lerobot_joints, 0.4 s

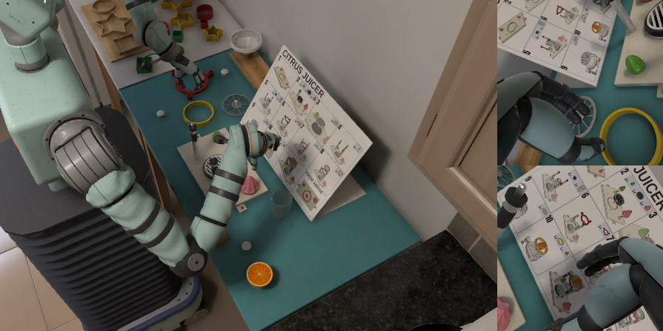R joints 18 34 -14 120 66 -99 41, 443 -202 962, 2 1 -100, 91 42 2, 70, tips 13 -2 104, 18 80 105, 4 81 105. L joints 97 61 -130 125 16 -32 108, 391 162 931, -1 0 -100, -76 64 0, 28, tips 13 -19 104, 18 -59 105, 3 -59 105. Torso joints 333. Base. Camera 33 -878 1999, 28 52 -81, 88 -48 -1
{"right_j1.pos": 18.1, "right_j2.pos": 33.9, "right_j3.pos": -14.1, "right_j4.pos": 119.5, "right_j5.pos": 65.6, "right_j6.pos": -98.5, "right_j7.pos": 40.9, "right_grip.pos": 87, "right_thumb_x.pos": 12.5, "right_thumb_y.pos": -2.1, "right_thumb_z.pos": 104.5, "right_index_x.pos": 18.1, "right_index_y.pos": 80.2, "right_index_z.pos": 105.3, "right_middle_x.pos": 3.5, "right_middle_y.pos": 80.7, "right_middle_z.pos": 105.1, "left_j1.pos": 97.5, "left_j2.pos": 60.6, "left_j3.pos": -130.2, "left_j4.pos": 124.5, "left_j5.pos": 15.8, "left_j6.pos": -32.2, "left_j7.pos": 108.5, "left_grip.pos": 35, "left_thumb_x.pos": 12.8, "left_thumb_y.pos": -19.0, "left_thumb_z.pos": 104.3, "left_index_x.pos": 17.7, "left_index_y.pos": -59.5, "left_index_z.pos": 105.4, "left_middle_x.pos": 3.2, "left_middle_y.pos": -59.5, "left_middle_z.pos": 105.0, "t1.pos": 332.8, "forward.pos": 0.0, "left.pos": 0.0, "turn_left.pos": 0.0}

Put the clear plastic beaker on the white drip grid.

{"right_j1.pos": 11.3, "right_j2.pos": 37.1, "right_j3.pos": -7.2, "right_j4.pos": 112.5, "right_j5.pos": 65.1, "right_j6.pos": -87.6, "right_j7.pos": 28.3, "right_grip.pos": 87, "right_thumb_x.pos": 12.7, "right_thumb_y.pos": -2.3, "right_thumb_z.pos": 104.5, "right_index_x.pos": 18.1, "right_index_y.pos": 80.4, "right_index_z.pos": 105.2, "right_middle_x.pos": 3.1, "right_middle_y.pos": 80.9, "right_middle_z.pos": 105.0, "left_j1.pos": 97.6, "left_j2.pos": 60.7, "left_j3.pos": -130.3, "left_j4.pos": 124.6, "left_j5.pos": 15.9, "left_j6.pos": -32.2, "left_j7.pos": 108.5, "left_grip.pos": 34, "left_thumb_x.pos": 12.7, "left_thumb_y.pos": -19.0, "left_thumb_z.pos": 104.3, "left_index_x.pos": 18.4, "left_index_y.pos": -60.0, "left_index_z.pos": 105.5, "left_middle_x.pos": 3.2, "left_middle_y.pos": -59.1, "left_middle_z.pos": 104.8, "t1.pos": 332.4, "forward.pos": 0.0, "left.pos": -0.1, "turn_left.pos": 0.0}
